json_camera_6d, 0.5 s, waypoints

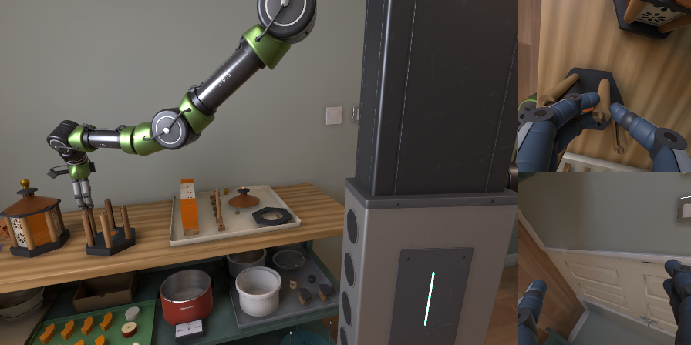R 558 -92 1087, 10 27 96, 3 -96 27, 126, tips 0 -75 146, 12 74 147, -12 74 147. L -560 101 923, 6 97 25, -40 -21 89, 9, tips 0 13 145, 12 -14 146, -12 -13 146. Base. Camera 487, -3 -96 -29
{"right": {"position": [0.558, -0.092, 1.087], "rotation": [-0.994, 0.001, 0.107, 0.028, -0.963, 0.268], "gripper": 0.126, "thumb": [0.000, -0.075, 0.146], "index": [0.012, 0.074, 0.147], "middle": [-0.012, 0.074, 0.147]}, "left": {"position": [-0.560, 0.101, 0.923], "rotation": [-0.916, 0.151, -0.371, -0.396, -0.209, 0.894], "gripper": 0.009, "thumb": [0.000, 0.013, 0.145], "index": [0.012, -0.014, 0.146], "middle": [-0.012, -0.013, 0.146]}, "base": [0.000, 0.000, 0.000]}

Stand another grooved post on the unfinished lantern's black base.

{"right": {"position": [0.559, -0.092, 1.087], "rotation": [-0.994, 0.000, 0.107, 0.029, -0.963, 0.268], "gripper": 0.126, "thumb": [0.000, -0.075, 0.146], "index": [0.012, 0.074, 0.147], "middle": [-0.012, 0.074, 0.147]}, "left": {"position": [-0.560, 0.109, 0.925], "rotation": [-0.916, 0.151, -0.372, -0.397, -0.209, 0.894], "gripper": 0.000, "thumb": [0.000, 0.011, 0.145], "index": [0.012, -0.012, 0.146], "middle": [-0.012, -0.011, 0.146]}, "base": [0.000, -0.001, 0.000]}
